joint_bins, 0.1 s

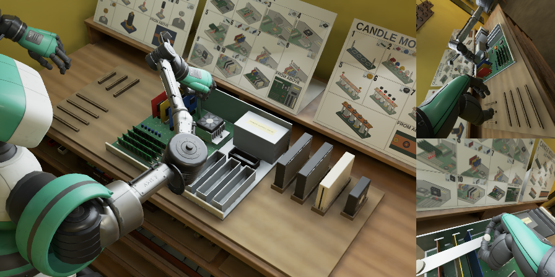R joints 91 9 -71 67 36 -96 98, 668 -22 112, 17 16 -97, 70 -71 0, 4, tips 20 33 105, 20 59 107, 7 45 63, -10 43 56, -22 42 51. L joints 92 97 -60 123 116 -65 -48, 424 308 206, 36 9 -93, -36 93 -5, 30, tips 14 -24 124, 24 -69 125, 7 -70 125, -10 -40 66, -21 -39 60. Torso joints 213. Base. Camera -251 -771 1026, 58 45 -68, 61 -79 0

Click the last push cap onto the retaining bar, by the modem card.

128 129 128 130 128 127 128 0 128 128 128 128 128 128 128 128 128 128 128 128 128 128 128 128 128 128 128 128 128 128 80 128 128 128 128 128 128 128 128 128 128 128 128 128 128 128 128 128 128 128
